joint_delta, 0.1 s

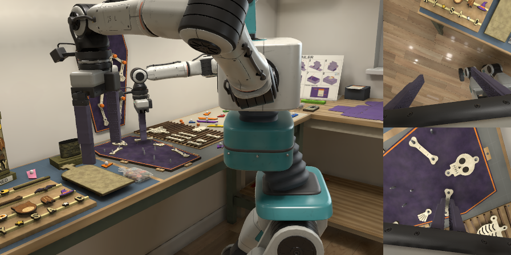R joints 79 54 -84 82 84 -87 2, 517 -359 35, 0 0 -100, 43 -90 0, 10. L joints -13 117 27 114 119 -90 34, 360 362 237, 0 0 -100, 0 -100 0, 128. Torso joints 323. Base. Camera 31 1057 478, 19 -95 -27, -98 -18 -4

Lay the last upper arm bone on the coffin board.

R492499499498496508499496 B500500500
